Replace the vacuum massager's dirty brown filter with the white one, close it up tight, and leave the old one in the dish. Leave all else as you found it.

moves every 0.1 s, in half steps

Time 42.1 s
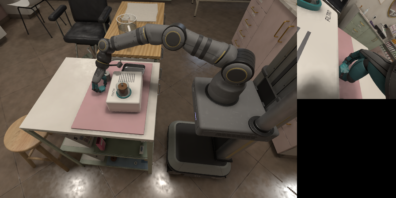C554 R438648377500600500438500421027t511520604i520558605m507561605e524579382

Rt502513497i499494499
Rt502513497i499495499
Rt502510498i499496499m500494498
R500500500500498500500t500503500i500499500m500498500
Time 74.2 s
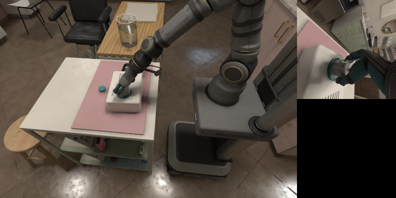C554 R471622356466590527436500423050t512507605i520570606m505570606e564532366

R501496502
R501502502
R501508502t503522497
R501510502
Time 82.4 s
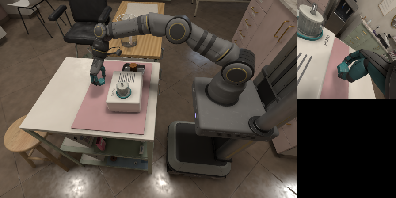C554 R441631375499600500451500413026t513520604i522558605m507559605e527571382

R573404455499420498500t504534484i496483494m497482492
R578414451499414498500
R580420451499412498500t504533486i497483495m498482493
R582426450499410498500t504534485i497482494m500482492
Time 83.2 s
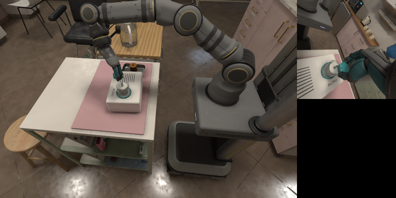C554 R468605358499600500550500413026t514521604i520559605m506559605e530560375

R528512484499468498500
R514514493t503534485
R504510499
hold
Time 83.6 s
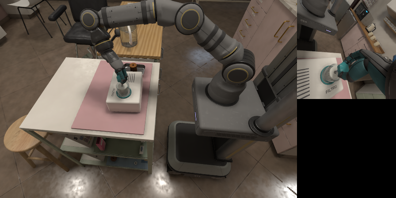C554 R471607356500600500558500419026t514521604i520559605m506559605e531558374

hold
hold
R501506502i498482494m498482493
R499514503
R499518503
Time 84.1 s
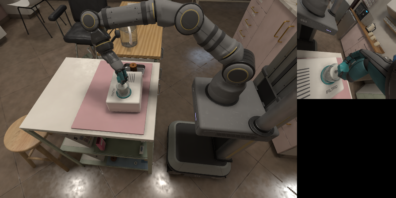C554 R471608356500600500558500419026t514521604i521559605m505559605e531559374

R498518501
R500514500500496500500t503533486
R501510502500490500500
R501506502500478500500
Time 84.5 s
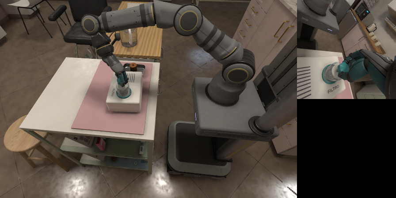C554 R470611356500600500560500420025t514521604i521559605m504559605e530560374

R501504502500468500500
R500502500500462500500
R500504500500462500500
R500502500500466500500t502532486
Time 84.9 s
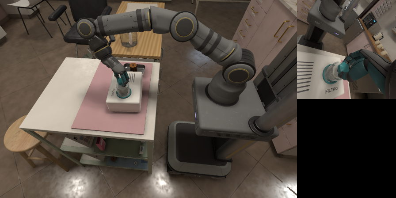C554 R470612356500600500573500432025t513521604i521559605m504559605e527564371

R500502500500474500500
hold
hold
hold
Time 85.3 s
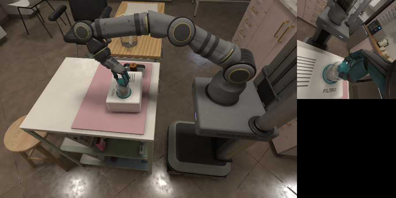C554 R470612356500600500582500443025t512521604i521559605m504559605e525566369

R500500500500516500500
R500500500500536500500
R501500502500564500500
R501500502500588500500
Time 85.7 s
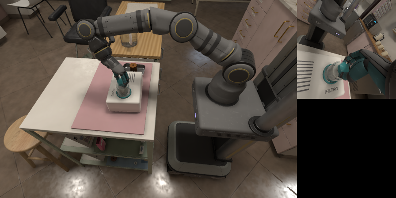C554 R470613356500600500570500429025t512521604i521559605m504559605e528563372

R501498502500612500500t504531487m500483493
R500496500500626500500
R500496500500634500500
R501498502500636500500
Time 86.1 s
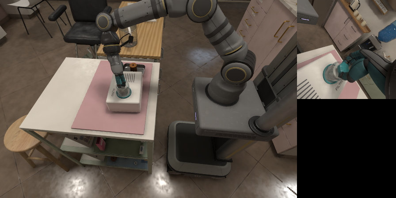C554 R471613356500600500506500400025t512521604i521558605m504558605e541548377

R499498503500636500500
R499498503501636502500
R499498503501636502500
R501498502501634502500
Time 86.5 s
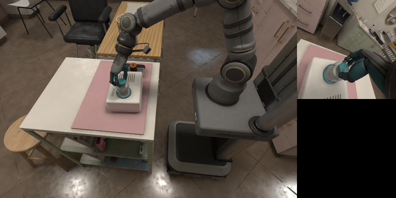C554 R471613356500600500439500421025t512520604i521558605m504558605e558535369

R501498502500618500500
R499498503500598500500e540482446
R499498503500584500500
R501498502500578500500
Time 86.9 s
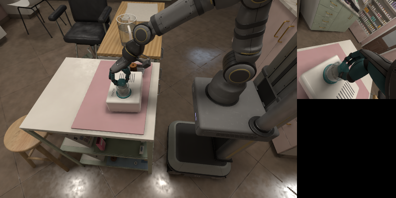C554 R471613356501600500402501479025t512521604i521558605m504558605e566531359

R501498502500578500500e510498467
R501498502500578500500t505531487i496482494m501484493
R501498502502582499500e492504460
R499498503503598501500
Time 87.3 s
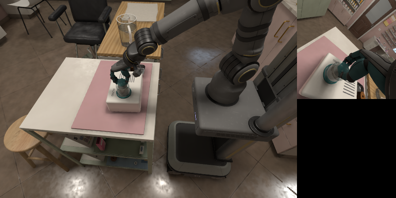C554 R471613356501600499405501531026t513521604i521559605m505559605e567531354

R499496503503618501500
R499496503503632501500
R499496503502638499500
R499496503502640499500e415560426
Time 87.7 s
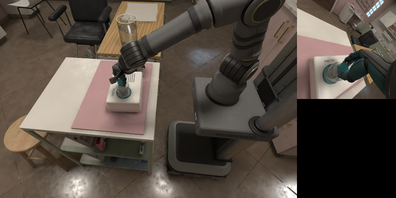C554 R471613356500600499451501587026t513520604i520558605m506558605e558535344

R499496503502640499500
R500498500502638499500
R500498500499636498500
R500498500499628498500i497484495m499485494
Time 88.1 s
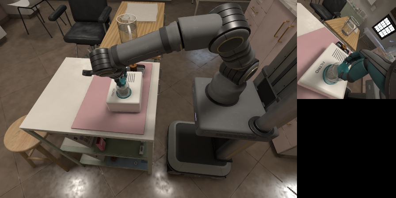C554 R471613356499600500532500595026t512520604i520558605m506558605e542549335

R500498500499614498500
R500498500499590498500
R500498500497566499500
R501498502497538499500
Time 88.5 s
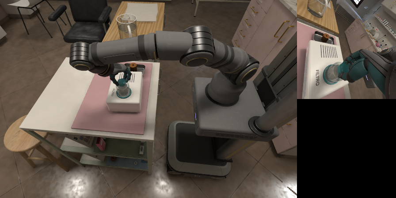C554 R471613356499600501579500561026t512520604i519559605m505558605e530561338

R501498502497518499500
hold
hold
hold
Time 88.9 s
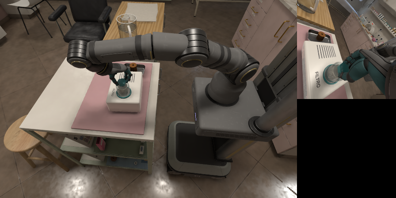C554 R471613356500600501584500555026t512520604i519559605m505558605e528563340

R501496502497494499500t502516496i499491498m500492497
R501496502497488499500t499500500i500499500m500499500
R501496502500474500500t500499500i500501500m500501500
R501496502500460500500t500499500i500502500m500502500
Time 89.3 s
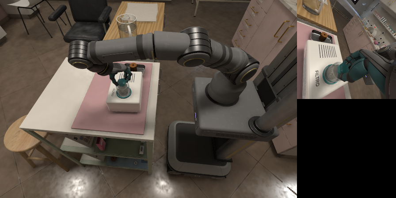C554 R471612356500600500578500562030t512517604i519560606m505560606e529561339

R499496503500438500500t500499500i500502500m500502500
R501498502500416500500t500498500i500503500m500502500
R500498500500392500500t500494500i500505500m500505500
R502498499500376500500i500503500m501504500
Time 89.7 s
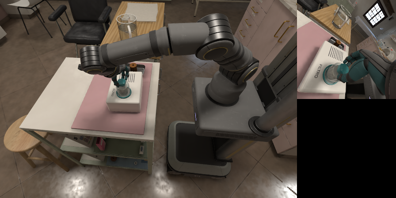C554 R470612356500600500536500593038t512513605i519564606m505564606e538552335

R500498500500366500500t500498500
R501500502500364500500
R501500502500362500500t500501500
R502500499500362500500t500501500i501500500
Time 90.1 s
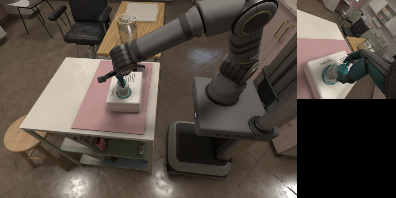C554 R470612357501600500456500590040t513513605i519565606m506565606e555538340

R502500499500362500500
R502500499498366501500
R503500501498384501500
R501498502499402503500
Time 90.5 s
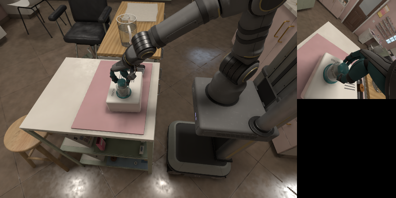C554 R471613356501600500406501534040t513513605i520565606m506565606e566532352

R499498503499416503500e510494541
R498498505498422501500
R498498505498422501500
R497498503498420501500e482506540
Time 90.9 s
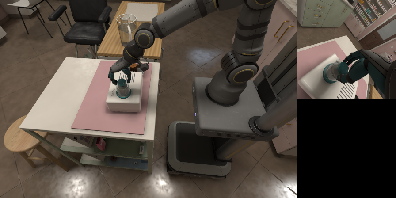C554 R471613356501600501401501486040t513513605i520565606m506565606e567531358

R496498501498414501500
R496496501496398501500
R497496499496380499500
R497498499496368499500
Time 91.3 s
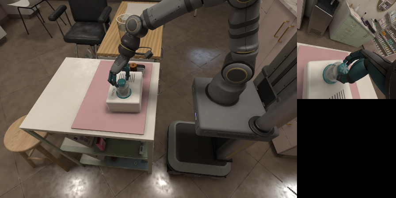C554 R471612356500600501428501430040t513513605i520565606m506565606e560534366

R499498503496364499500
R499500503497362499500
R499500503497362499500
R499502503499362498500
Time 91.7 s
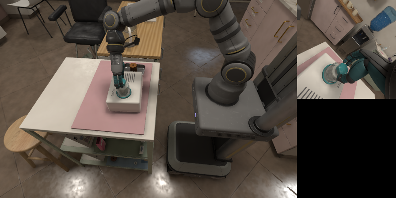C554 R471612356499600501493501400040t513513605i520565606m506565606e544544375

R501502504499366498500
R501502502499378498500
R501500502501394497500
R501500502501416497500
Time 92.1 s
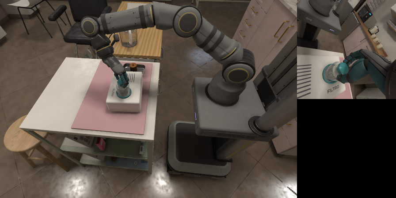C554 R470612356499600500563500423040t513513605i520565606m506565606e530560373

R503500501501438497500
R503500501501466497500
hold
hold
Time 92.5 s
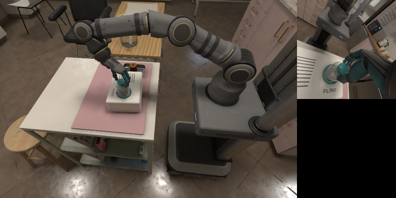C554 R471612356500600500582500443040t513513605i520565606m506565606e525566369

R501500502500500500500
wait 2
R500500500500502500500t500504500i500496500m500496500
R500500500500506500500t500509500i500494500m500494500
R500500500500512500500t500510500i500494500m500494500
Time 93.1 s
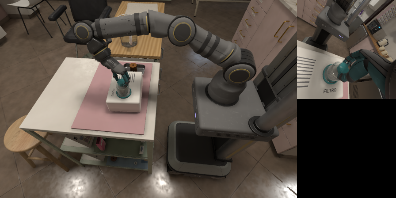C554 R471612356500600500581500441031t513518605i520561606m506561606e525566369

R501500502500518500500t500505500i500494500m500494500
R501500502500528500500t501506499i499495499m500496499
R501500502500540500500t503521493i498488496m499489495
R498500501500562500500t505535485i497482494m499483492
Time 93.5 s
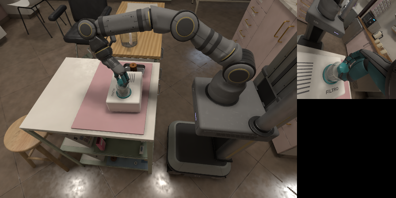C554 R471613356500600500569500427027t512520604i520559605m505559605e527563371

R499500503500584500500t506539482i497480493m499481492
R501498502500608500500i497479493m499481492
R501498502498624501500
R500498500498634501500
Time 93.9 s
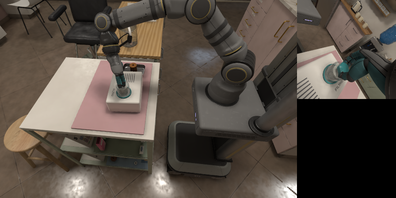C554 R471613356500600500511500401026t513520605i520559605m504558605e538550376

R500498500498636501500t505536483m500483493
R500498500500636500500t504535484i498480493m501484493
R500498500500636500500t503533485i498482494m501485494
R500498500500634500500t503532487m500486495
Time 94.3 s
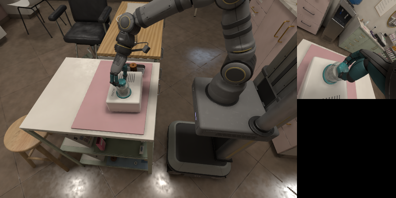C554 R471613356501600500434500425026t512520604i520558605m506558605e555537371

R501500502503630501500t504531488i498484495
R501498502503614501500
R501498502501598502500
R500498500501584502500e523492458
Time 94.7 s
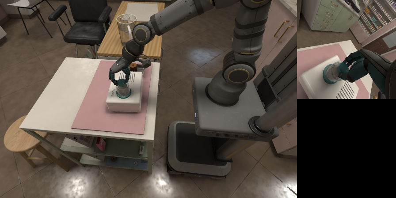C554 R471613356501600500401501484026t512520604i520559605m505558606e566531361

R500498500500578500500
R500498500500578500500
R498498501502578499500t504532487i498482494m500485493e495502462
R498498501503584501500
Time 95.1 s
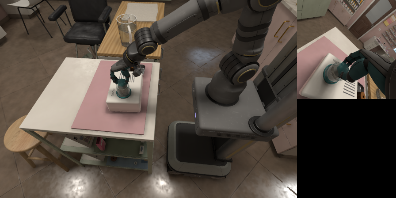C554 R471613356501600498403501525026t512520604i520559605m505558605e567531355

R498498501504600501500
R497498503504618501500
R497496503504632499500t506534485i497481494m499483493
R497496503504636499500
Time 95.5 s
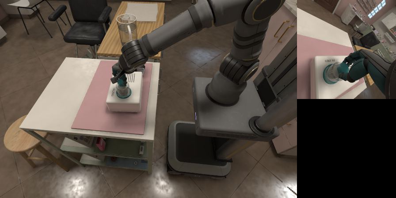C554 R471613356500600498448501585026t511520604i521558605m505558605e560534346

R499496503504638499500
R499496503504636499500t507535485
R499496503502636499500
R499496503501634497500t506534486i497483495m500485494
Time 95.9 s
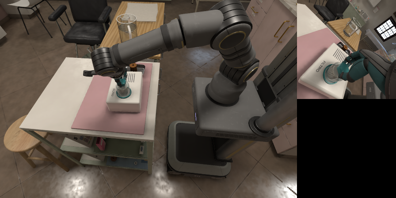C554 R471613356499600499528501596026t511520604i520558605m504558605e545545337

R499498503501624497500t506532487
R499498503501610497500i498483495m500486495
R501498502501586497500t506531488i498484495
R501498502499562498500t506530489m500486495
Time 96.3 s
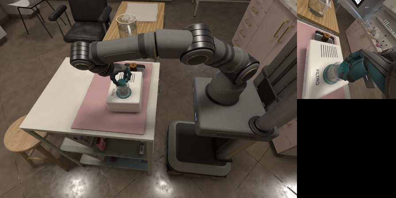C554 R471613356499600500576501565026t511520604i520559605m505558605e531559339

R501498502499536498500t506529489
Ri498485495m500487495
Rt505528489
Rt505529489i499484495
